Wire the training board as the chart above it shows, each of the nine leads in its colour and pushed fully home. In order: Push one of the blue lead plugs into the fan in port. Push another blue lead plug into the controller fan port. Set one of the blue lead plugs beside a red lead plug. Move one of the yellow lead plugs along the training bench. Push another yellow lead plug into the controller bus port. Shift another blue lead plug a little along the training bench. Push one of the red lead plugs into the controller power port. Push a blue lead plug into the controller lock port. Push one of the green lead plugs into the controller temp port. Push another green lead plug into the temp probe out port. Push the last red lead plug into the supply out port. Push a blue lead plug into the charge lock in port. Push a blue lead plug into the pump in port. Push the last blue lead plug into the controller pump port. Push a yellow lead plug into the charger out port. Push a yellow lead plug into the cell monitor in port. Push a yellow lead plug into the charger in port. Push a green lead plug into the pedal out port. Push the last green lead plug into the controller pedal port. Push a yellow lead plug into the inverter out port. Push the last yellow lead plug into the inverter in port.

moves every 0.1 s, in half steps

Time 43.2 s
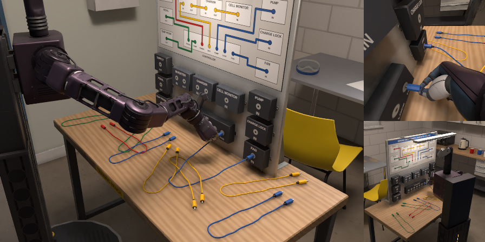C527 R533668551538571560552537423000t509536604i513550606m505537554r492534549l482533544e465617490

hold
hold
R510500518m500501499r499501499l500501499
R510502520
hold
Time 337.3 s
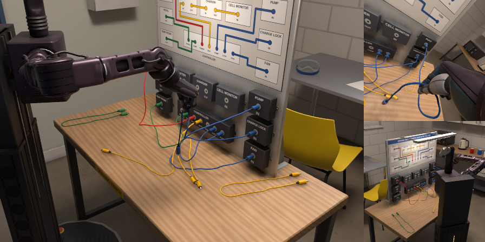C527 R503615493498599510598500519000t512538605i514546606m505537557r492535550l482534545e428569444

R507536429498510501500
R509544434500508500500e479538481
R509554443500506500500e485536486
R512558450
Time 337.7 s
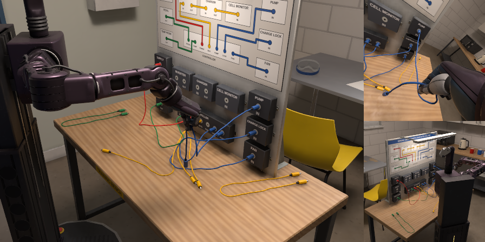C527 R505624480498599510599500514000t512538605i514546606m505537557r492535550l482534545e424576440

R514564458498504501500
R516570464
R519570467
R523570468499500498500
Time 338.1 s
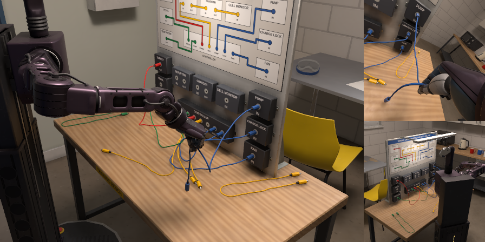C527 R509638473498600509599501513000t512538605i514546606m505537557r492535550l482534545e425580440

R528568468
R530568470
R535566472
R540564473
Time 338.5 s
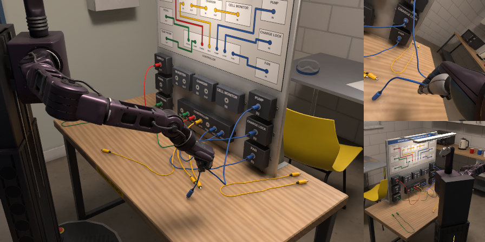C527 R515651466498600510599500513000t512538605i514546606m505537556r492535550l482534545e431584443

R543564476
R543564476
R545562477
R546562479
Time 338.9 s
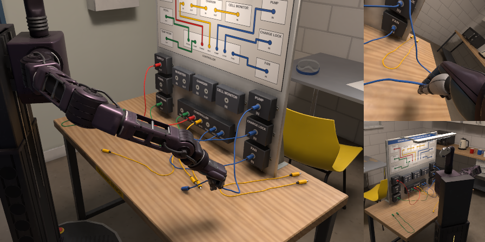C527 R524664461498600510599500513000t512538605i514546606m505537556r492535550l482534545e440592450

R547562483
R548560485
R541550489
R525536494e553566611
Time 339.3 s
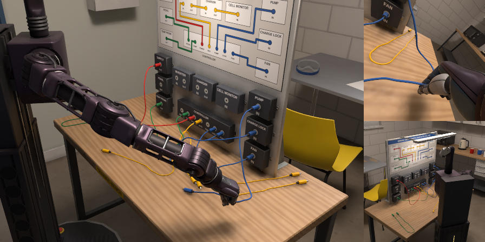C527 R533675458498600510599500513000t512538605i514546606m505537556r492535550l482534545e450607465

R508516500e535538579
Re516516539
hold
hold
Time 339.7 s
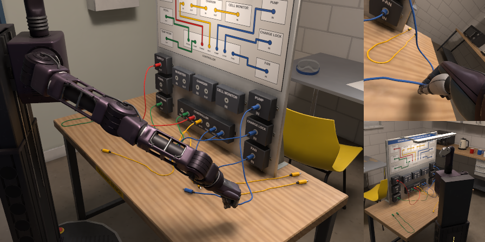C527 R534677458499600509599500513000t512538605i514546606m505537556r492535550l482534545e455612475

R497498503
hold
hold
Rm500500499
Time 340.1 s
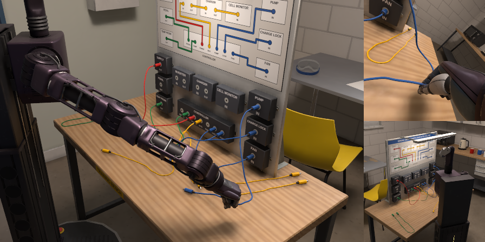C527 R534677458499600509599500513000t512538605i514546606m505537556r492535550l482534545e455612475

Rt500501499i500498499m500500501r500500501l500500501
Rt500484501i499513501m500499503r500499503l501499502
Rt501475500i499525499m500499504r500498503l501498503
Rt501472499i499525499m500500505r500499503l500499503
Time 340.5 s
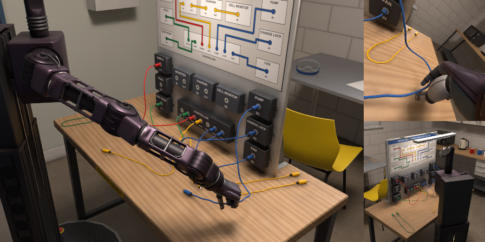C527 R534677458499600509599500513016t513520606i513562606m505536560r492534553l483532548e455612475

Rm500500502r500499502
Ri500506499m500500502r500500502
Ri500501500l500500501
hold
hold
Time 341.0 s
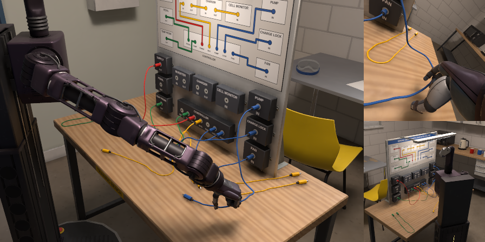C527 R534677458499600509599500513035t513507604i513572605m505536562r492533555l482533550e455612475

hold
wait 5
R497496503
R501480504e494484475
R506460505e493470463
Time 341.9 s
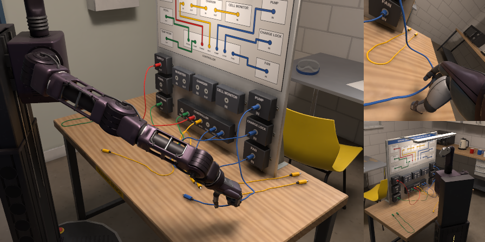C527 R535675458499600509599500513035t513507604i513572606m505536562r492533555l482532550e454611474

R506446505502498499500e491464463
R502442508506494500500e497466476
R497444511509490501500
R492444513509486501500
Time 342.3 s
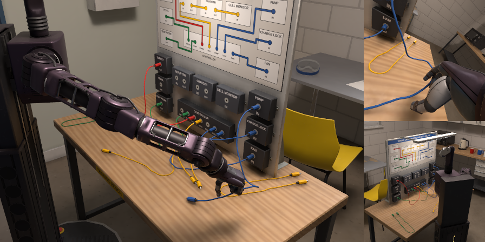C527 R535664460497599513598500518035t513507604i513572606m505536562r492533555l482532550e453604468

R486446515511484501500
R483446514513482502500
R481448514514480504500
R482454516514482504500
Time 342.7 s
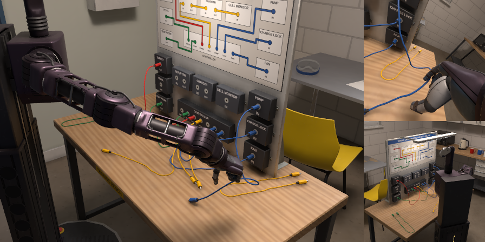C527 R533654462494598521595500530035t513507604i513572606m505536562r492533555l482532550e452599465

R488466514509488503500
hold
R495496504500498500500
hold
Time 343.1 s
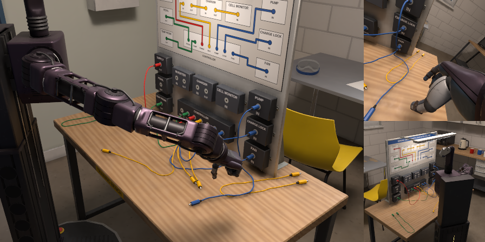C527 R532651463492597523594500533035t513507604i513572606m505536562r492533555l482532550e452598465

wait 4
R497498503
hold
hold
R484502509499486503500t500505500i500496500
R470506518495472504500t500513500i500489500
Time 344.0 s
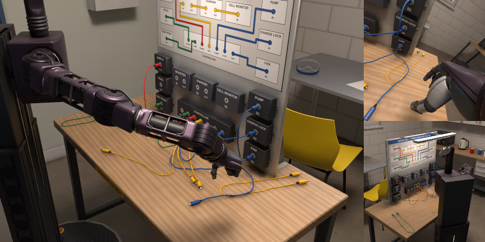C527 R531652464491597523593500536034t513508604i513571606m505536562r492533555l482532550e452598465

R456512526493456504500i500489500
R446516529491448505500t500502500i500498500
R443518532489442505500t500509498i501490498m500500498r500501499l500501499
R441518533489442504500t500501500i500496500m500501500r500500501l501500500
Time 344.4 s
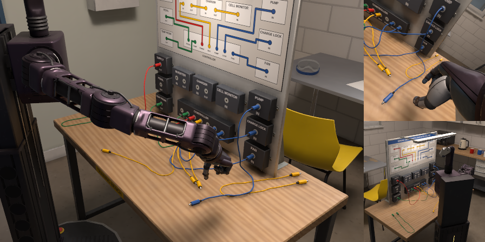C527 R522655468482598512576506564019t513518604i513561605m505536562r492534555l482533550e450598462

R441518533489442504500t500509498i501488497m500500499r500500499l500500499e486494483
R441518533490442501500t499499501i499501501m500500501r500500501l500500501e488492483
R441518533490442501500t500506499i500495499m500500499r499500500l500501500
R441520533489442499500t500497501i499505501m500500501l500500501
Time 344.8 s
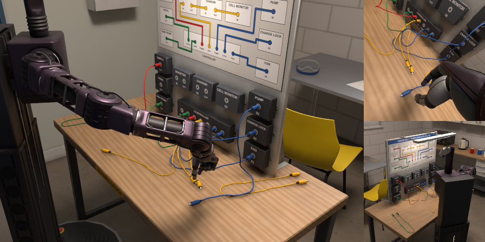C527 R511659474480598497546513588011t513523604i513555605m505536562r492534555l482533550e447597458

R441518533489440499500
R441518533489442497500
R441518533489442497500
R441520531491442497500
